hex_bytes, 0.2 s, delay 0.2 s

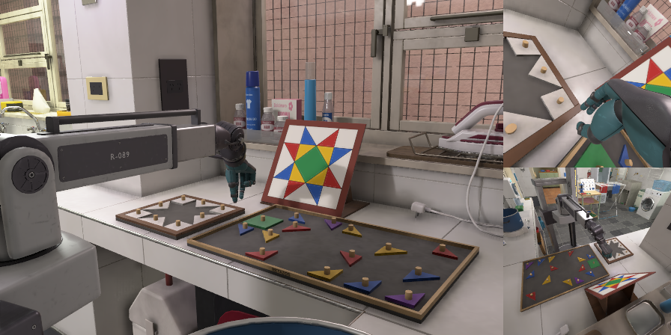R -54 373 1305, -1 100 0, 27 0 96, 22, tips 14 29 122, 23 66 123, 7 66 123, -8 31 78, -18 32 70. Base. Camera 1307, -1 21 98, 100 3 0

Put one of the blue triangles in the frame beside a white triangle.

5CB8097FD81C8018CAC2F800800800800800800800800800800800800800800800800800800
